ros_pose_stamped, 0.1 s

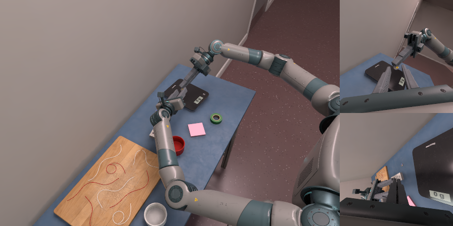R 761 -240 139, 31 78 -54, -35 -44 -83, 2. L 748 -198 140, 14 -96 -25, -84 -25 49, 38. Base. Camera 309 614 1049, 35 -55 -76, -86 -51 -2
right_pose: {position: {x: 0.7609, y: -0.2399, z: 0.1386}, orientation: {x: -0.847, y: 0.233, z: -0.050, w: 0.475}}
right_gripper: {position: 0.0019}
left_pose: {position: {x: 0.7484, y: -0.1977, z: 0.1404}, orientation: {x: 0.713, y: -0.344, z: 0.343, w: 0.506}}
left_gripper: {position: 0.0381}
base: {forward: 0.0000, left: 0.0000, turn_left: 0.000}

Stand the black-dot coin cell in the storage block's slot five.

right_pose: {position: {x: 0.7712, y: -0.2334, z: 0.1376}, orientation: {x: -0.876, y: 0.201, z: -0.093, w: 0.428}}
right_gripper: {position: 0.0000}
left_pose: {position: {x: 0.7289, y: -0.1596, z: 0.1381}, orientation: {x: 0.737, y: -0.339, z: 0.348, w: 0.471}}
base: {forward: 0.0000, left: -0.0001, turn_left: 0.000}
